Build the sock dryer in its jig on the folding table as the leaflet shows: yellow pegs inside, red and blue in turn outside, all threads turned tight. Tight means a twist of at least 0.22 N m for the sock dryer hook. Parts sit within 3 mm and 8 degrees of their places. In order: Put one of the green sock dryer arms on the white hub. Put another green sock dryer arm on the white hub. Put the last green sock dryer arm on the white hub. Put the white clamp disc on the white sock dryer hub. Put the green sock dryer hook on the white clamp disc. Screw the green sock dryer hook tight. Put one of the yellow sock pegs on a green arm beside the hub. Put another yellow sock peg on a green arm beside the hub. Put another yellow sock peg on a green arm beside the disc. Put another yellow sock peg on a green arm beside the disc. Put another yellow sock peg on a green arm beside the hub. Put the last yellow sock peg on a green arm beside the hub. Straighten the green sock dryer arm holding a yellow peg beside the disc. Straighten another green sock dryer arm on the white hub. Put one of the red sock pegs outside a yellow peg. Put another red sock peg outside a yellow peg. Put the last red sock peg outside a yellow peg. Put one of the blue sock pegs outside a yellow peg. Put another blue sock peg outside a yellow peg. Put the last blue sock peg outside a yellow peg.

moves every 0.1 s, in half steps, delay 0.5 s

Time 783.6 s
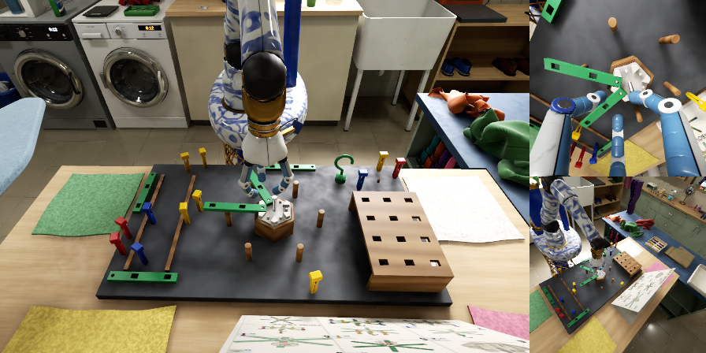C543 R496618363500600500519500402038t500473647i523514647m477514646e487514433

R614496519494472499500
R614496519494472499500
R615494520496472500500
R614494519496472500500
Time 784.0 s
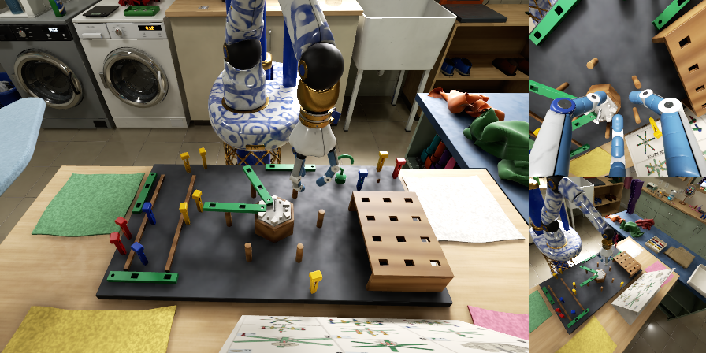C543 R523617368500600496541496409038t500473647i523514647m477514646e494514435

R614496517493472501500
R614498519493472501500e558528500
R612502518495472502500
R601518517496474500500
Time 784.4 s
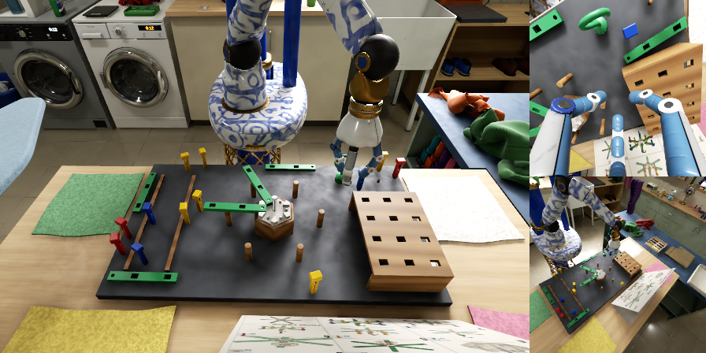C543 R547616372501600492559493420038t500473647i523514647m477514646e503516435

R587536514496478500500
R566552511496484500500
R547562508496488500500
R527568504
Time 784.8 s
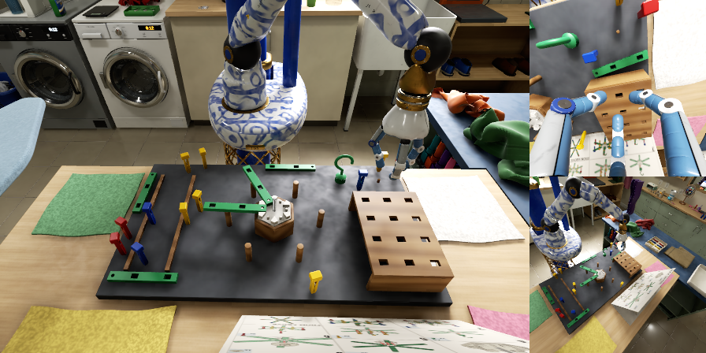C543 R571615376501599488575492434038t500473647i523514647m477514646e514521434

R514566503498496499500
R506558501
R502546501
R500526500
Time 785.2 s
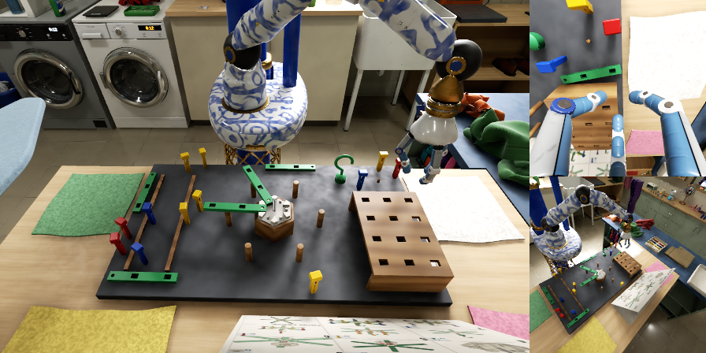C543 R588623379501599486583491445038t500473647i523514647m477514646e525531432

hold
hold
hold
R496510500
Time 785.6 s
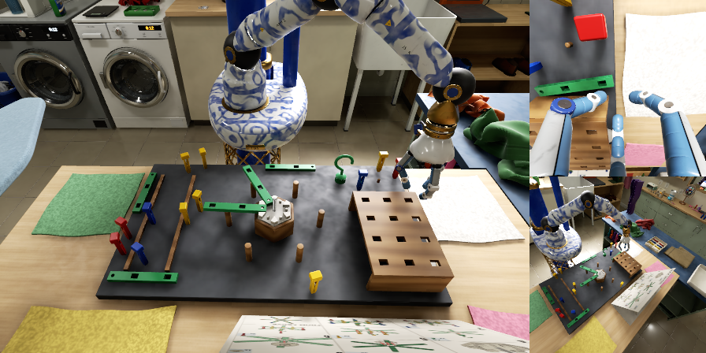C543 R592636379501599485585491448038t500473647i523514647m477514646e531537430

R493520501501500498500
R493524501
R496520500
R498512499
R502504501
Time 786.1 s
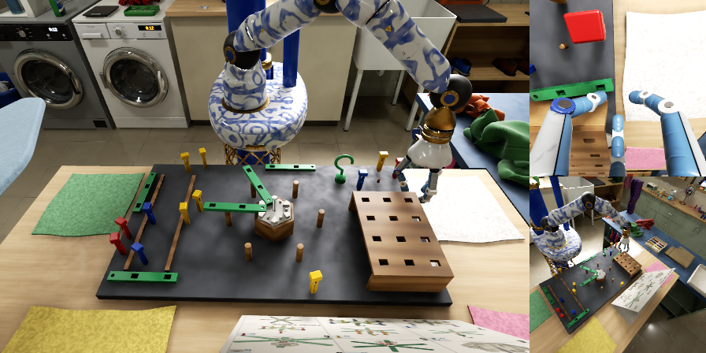C543 R592638379502599485585490448038t500473647i523514647m477514646e532539430

R510500503
R522500504t500499500
R531500504
R536500504
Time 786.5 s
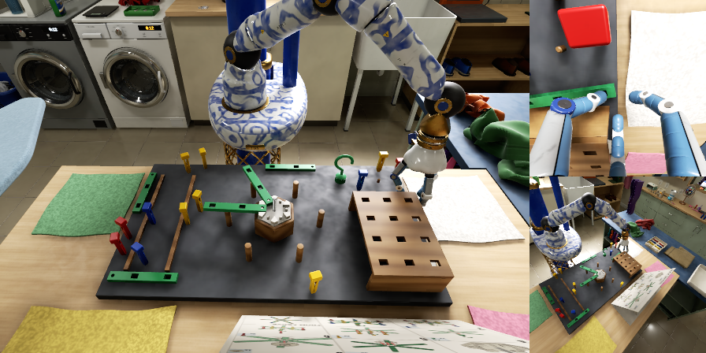C543 R590643379502599485585490448038t500473647i523514647m477514646e532540429

R537500503
R537500503
R536500504
R535500506
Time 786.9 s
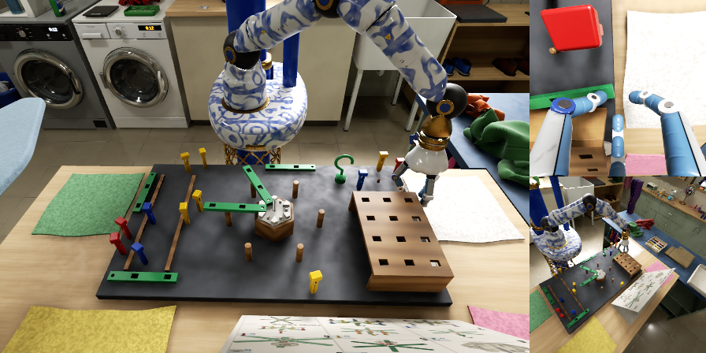C543 R593643379502599485585490448038t500473647i523514647m477514646e533541429

R531498504
R527500504
R515500501
hold
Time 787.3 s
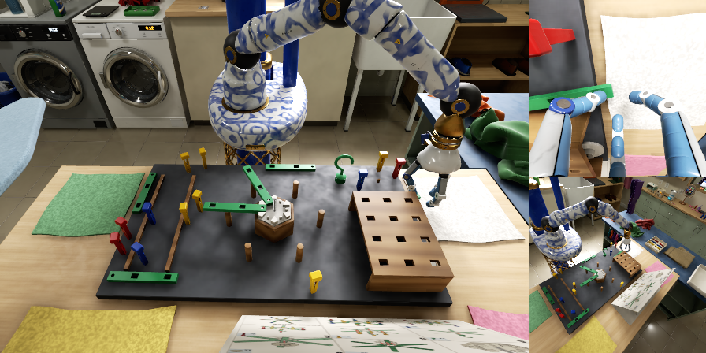C543 R600643380502599486585490448038t500472647i523514647m477514646e537546429

hold
R500498500
R500496500
R500480500500498500500
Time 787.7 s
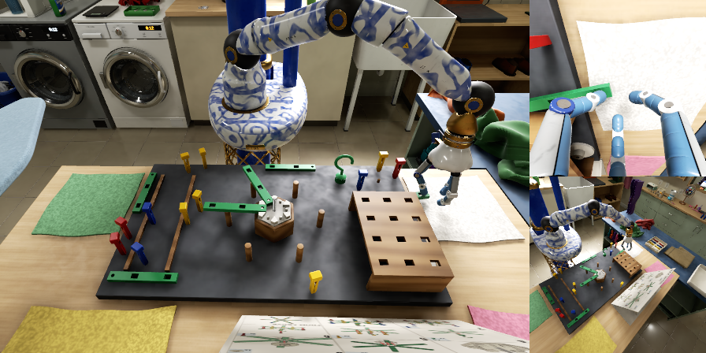C543 R607643381502599486585490448038t500472647i523514647m477514646e541551430

R496466498499492502500i500499500
R491468500502472505500t500501500
R483478503503448508500
R479482503504434509500
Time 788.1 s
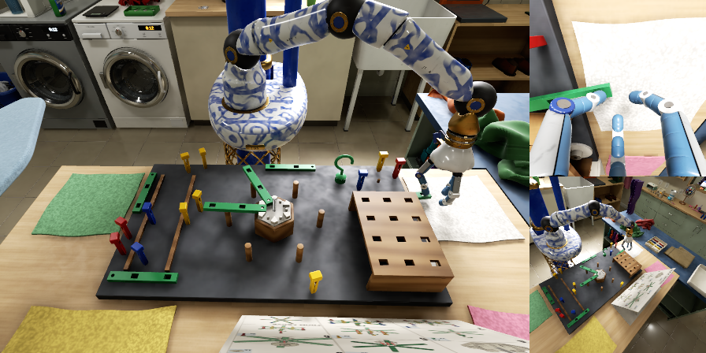C543 R608643381503599485585490448038t500472647i523514647m477514646e541552430

R479482503504430511500
R480484504504430509500
R480486504504430509500
R479486503504430509500
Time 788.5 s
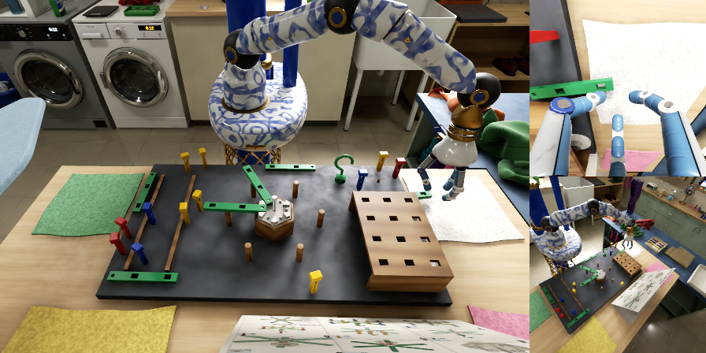C543 R607638381502599486589492456038t500473647i523513647m477514646e540549430

R479484503504430506500
R478484504504430506500
R479484503504430506500
R480486504505432507500
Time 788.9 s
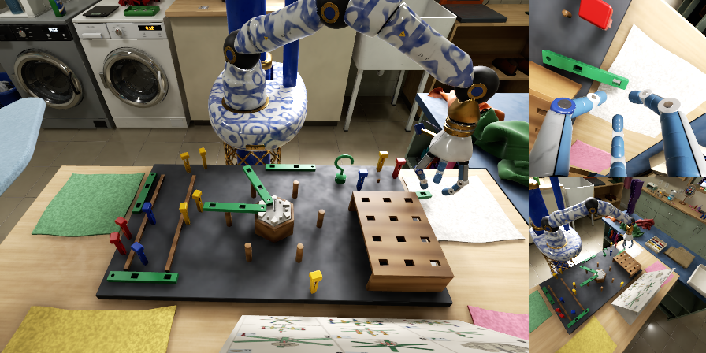C543 R603635382502599488600498497037t500473647i523513647m477514646e535545427

R480486504506430505500
R479486503504430504500
R479486503504430504500
R480490504505430503500
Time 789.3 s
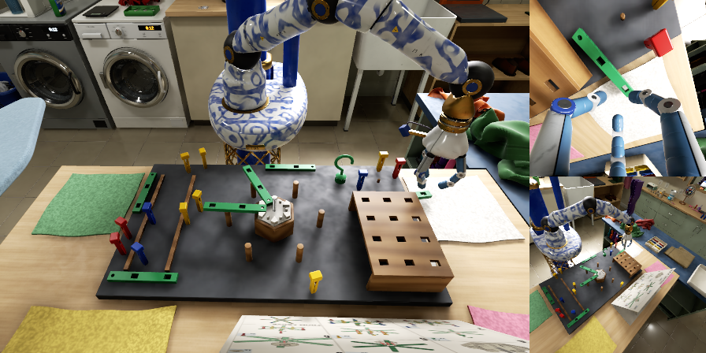C543 R598632383502600492585503553037t500473647i523513647m477514646e529542424

R480500504505432503500
R479520503504436502500
R483540503504442500500
R490548502503462499500
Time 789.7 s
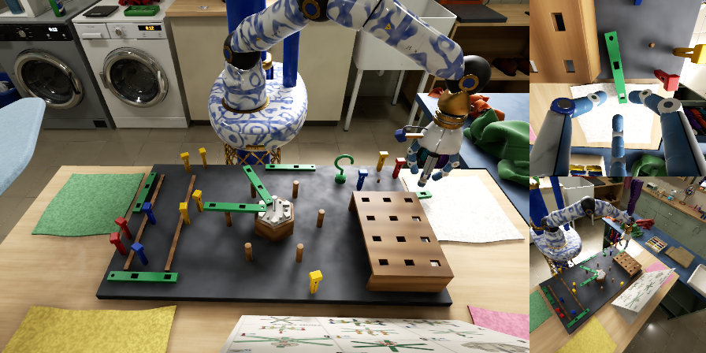C543 R594629383501600495553503584037t500473647i523513647m477514646e524540421

R493546501502482501500
R499526502
hold
R500500500
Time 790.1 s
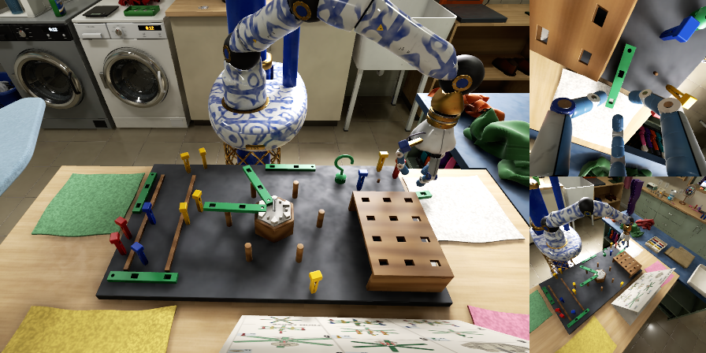C543 R589629384501600499500501600037t500473647i523513647m477514646e519540417

hold
R500502500
R504510502498504499500
R508520502498506499500
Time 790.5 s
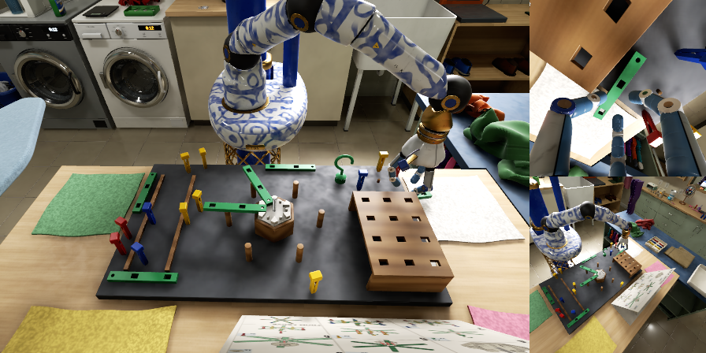C543 R588638384500600500482500598037t500473647i523513647m477514646e519544414

R506526501
R502526501500502500500
R499522502
R502518501
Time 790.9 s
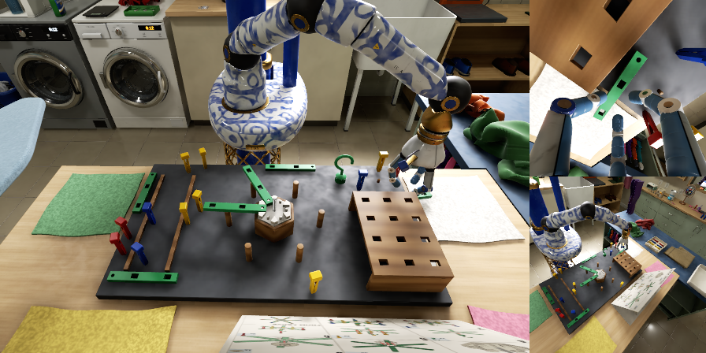C543 R588638384500600500482500598037t500473647i523513647m477514646e519544414

R502512501
R500504500
hold
Rt500503500i498499500m501499500
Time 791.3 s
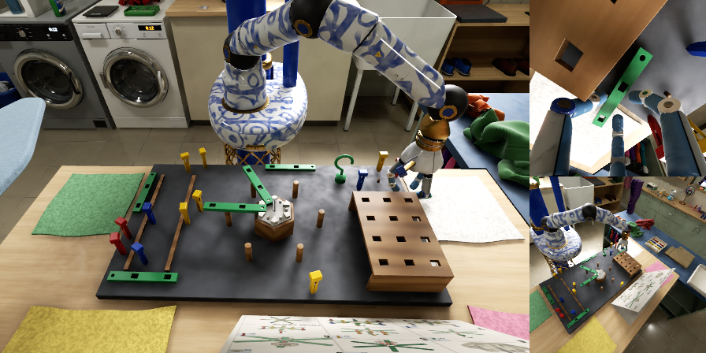C543 R589644384501600500485500599037t500473647i523513647m477514646e521546414

Rt500505500i496498500m503498500
Rt500505500
Rt500505500i495498500m503498500
Rt500501500i495497500m504498500
Ri499499500
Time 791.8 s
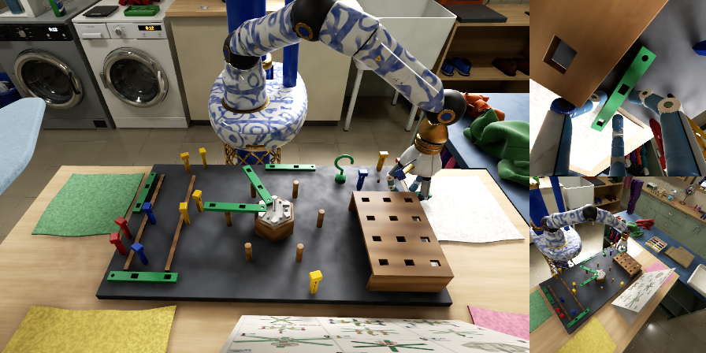C543 R589646384501600499485501599037t500473647i523513646m477514646e522547413

Rt500499499m504497500
Rm504497500
Rt500503499i497498499m501499499
Rt500507498i492496497m504497498
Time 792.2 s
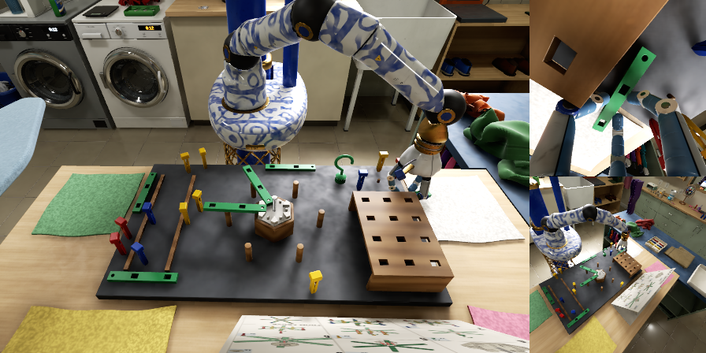C543 R589646384501600499485501599031t500478647i521512647m479512646e521547413

hold
Rm504497498
Ri498496499m504496498
hold
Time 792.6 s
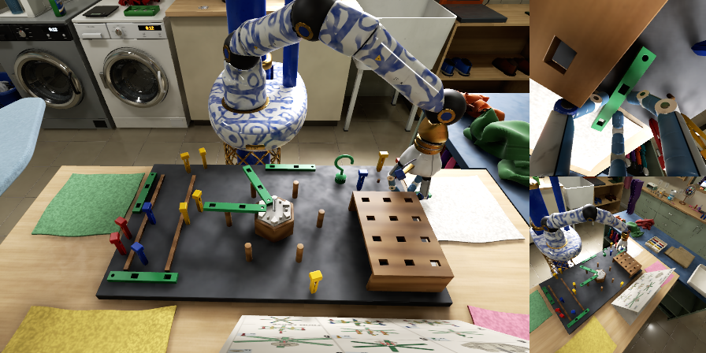C543 R589645385501600500485501599029t500476647i521512647m483510647e521547413

Rm503496498
R500496500
R500480500
R500460500
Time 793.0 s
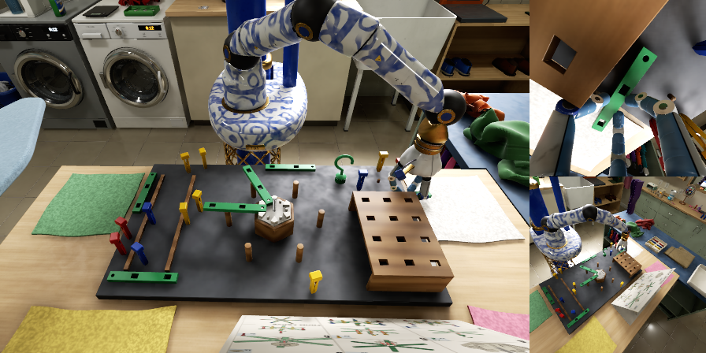C543 R589646384501600499485501599024t500478646i516511646m484511646e522547413

R498440499
R498426499500502500500
R491420496500506500500i499496499m501496499
R480422490500514500500
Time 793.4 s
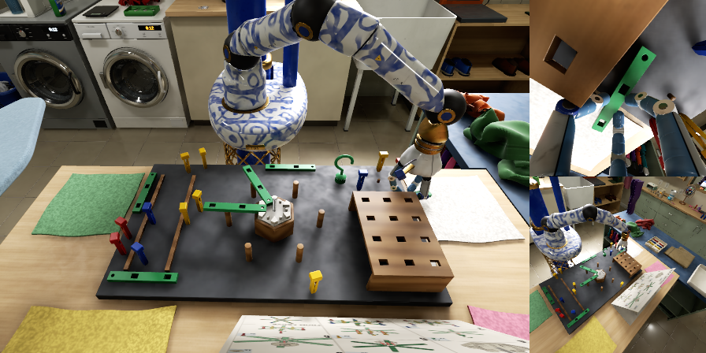C543 R589645384501600499485501599024t500478647i517510646m484511646e521547413

R455434478502530501500
R431452468502546501500
R411472458502558501500
R400486454500564500500
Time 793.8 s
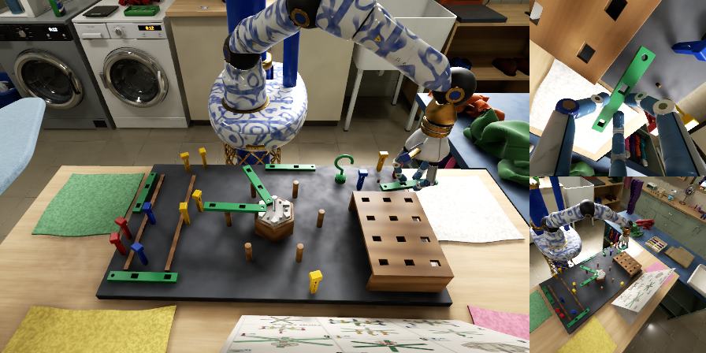C543 R589632385501600499486501599024t500478647i517510646m484511646e519542415

R398494453500566500500
R398494453502566501500
R398494453502566501500
R396494453502568501500
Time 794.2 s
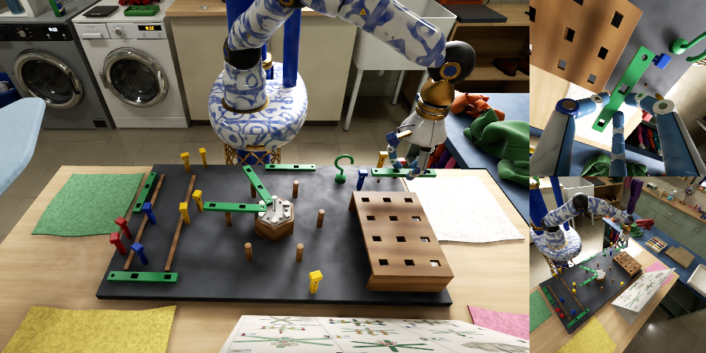C543 R578620379501600499511501599024t500478647i517510646m484510646e512533418

R396494453502568501500
R399496452500566500500
R398496453499566502500
R397494455501568503500
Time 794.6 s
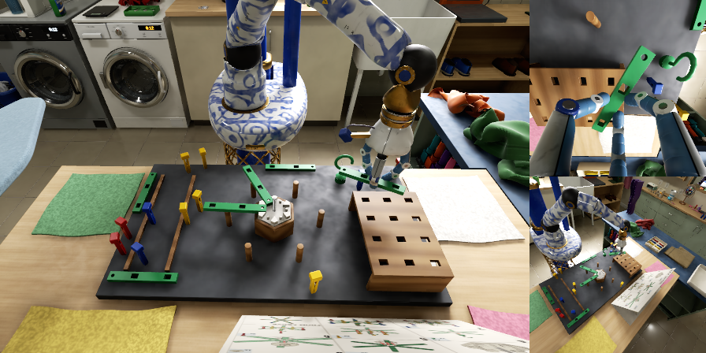C543 R556618369501600499556500583024t500478647i517510646m484510646e500526420

R398494453502568501500
R399494452500566500500
R398494453499566502500
R398496453499566502500
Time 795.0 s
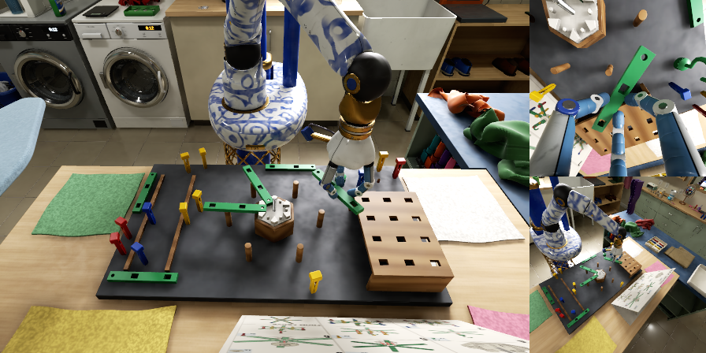C543 R535617359502600499589499546024t500478647i517510646m484510646e492523421

R400502454500566500500
R407512458500560500500
R429534467499546502500
R454554479499530502500
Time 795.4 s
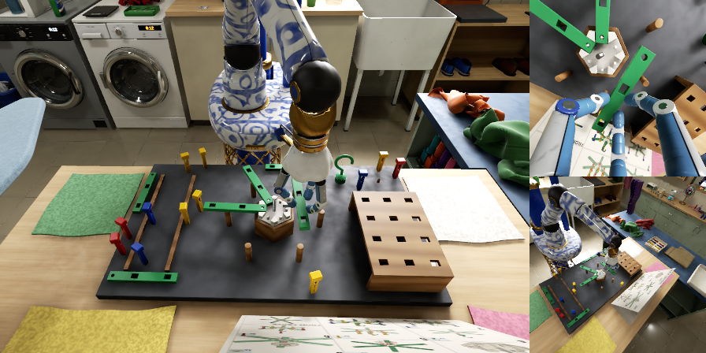C543 R516616351501600500600499504024t500478647i517510646m484510646e486523420

R479554489500516500500
R491544496
R498526499
hold
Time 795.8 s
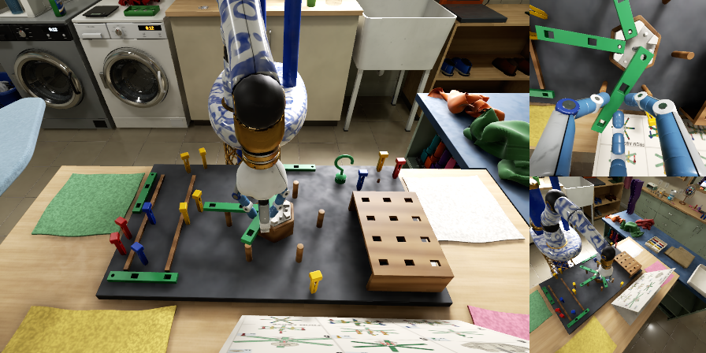C543 R493617340501600499589499454024t500478647i517510646m484510646e480526416

hold
hold
hold
R499504502506502496500
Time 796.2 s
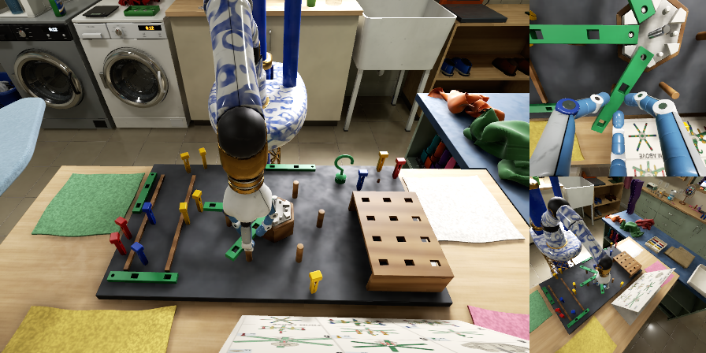C543 R489628338501600500583499445024t500478647i517510646m484510646e479531411

R499508502510502494500
R498510499507502495500
R498510499
R499510502500498500500
R500510500
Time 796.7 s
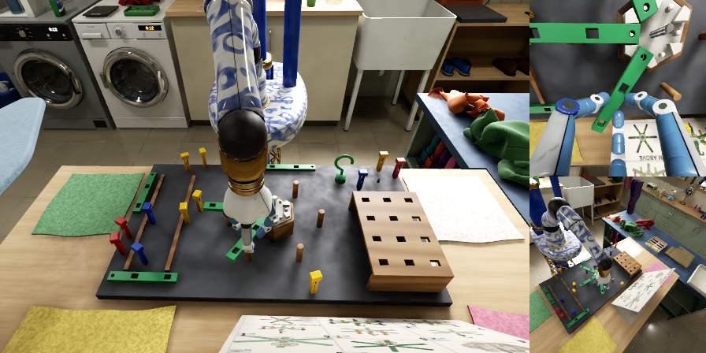C543 R489628338501600499584499445024t500478647i517510646m484510646e479531411

hold
Ri496497498m503497498
hold
hold
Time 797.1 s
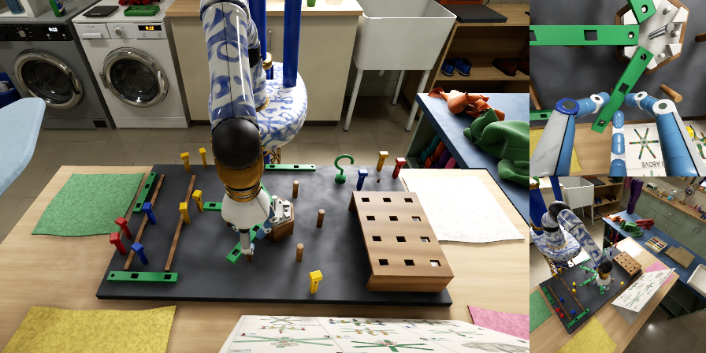C543 R489630338504600504583499444024t500478647i517510646m484510646e477534408

Rt500503499i499498499m501498499
Rt500499500i501500500m500500501
Rm499500500
Rt500498500i502501500m498501500
Rt500498500i503501500m497501500
Rt500497500m497501500
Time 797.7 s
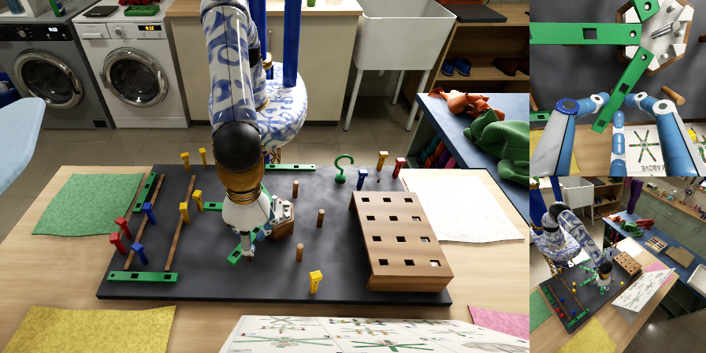C543 R489632338504600504583499445024t500478647i516510646m485511645e477534408

Rt500496500i505502501m495502501
Rt500498500i505502501m495502501
hold
Ri502501500m497501500
R497490501t500501500m499500500
R494474499500498500500
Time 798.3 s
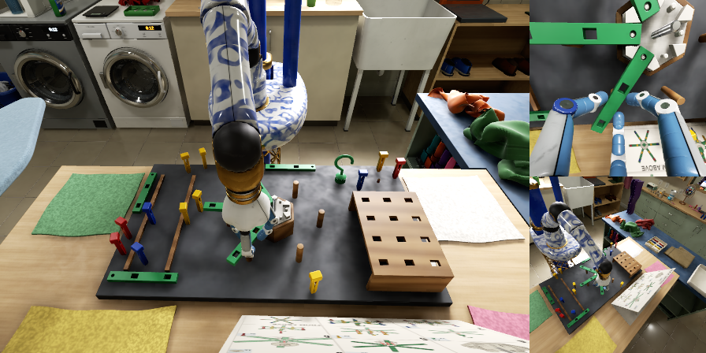C543 R489632338504600504583499445030t500475647i519512646m482512646e477534408

R476466495498486499500
R449472486498468499500
R424488478498454499500
R410510475496446498500
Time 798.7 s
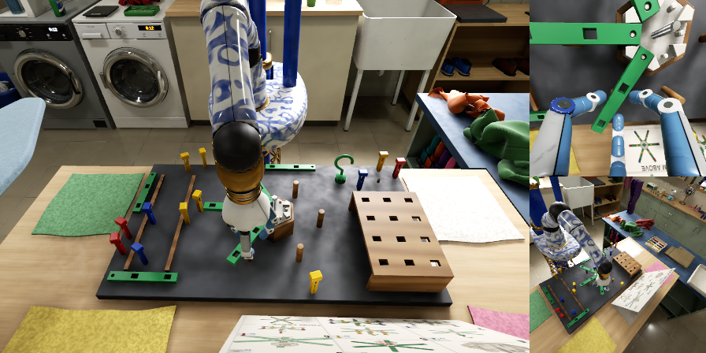C543 R489632338504600504583499445038t500473647i523513647m477514647e477534408

R403526474496444500500
R402530473496442500500
R403530471495442502500
R403530471495442502500
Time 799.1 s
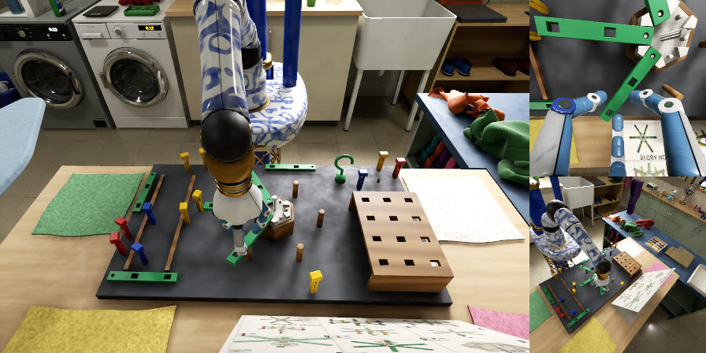C543 R483626337504600503589498454038t500473647i523514647m477514646e474533409

R406528473495444502500
R411528476496446503500
R428522479496456503500
R449516486497470501500
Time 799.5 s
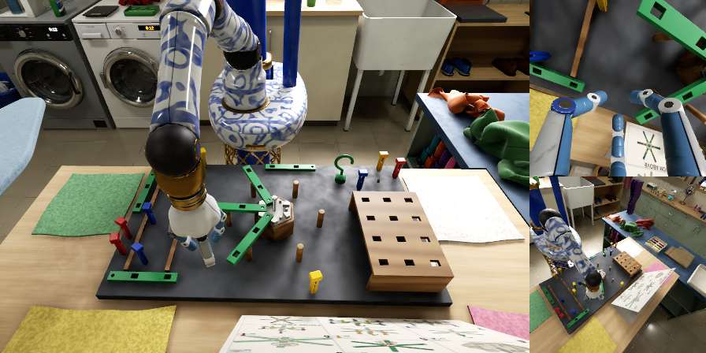C543 R463630331503600502600497493038t500473647i523514647m477514646e463539406

R470508492497482501500
hold
hold
hold
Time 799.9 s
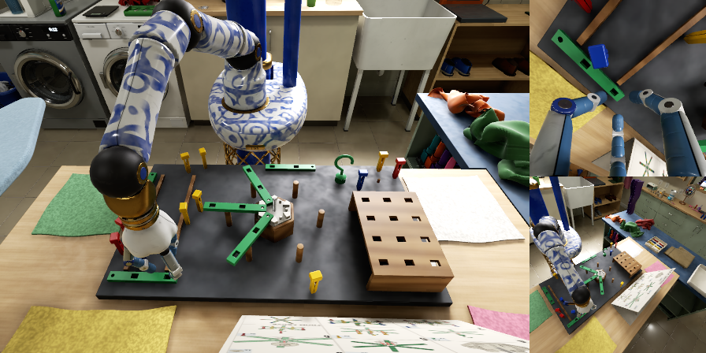C543 R443636326502600501594498534038t500473647i523514647m477514646e453550402

hold
R500516500
R502534501
R502538501
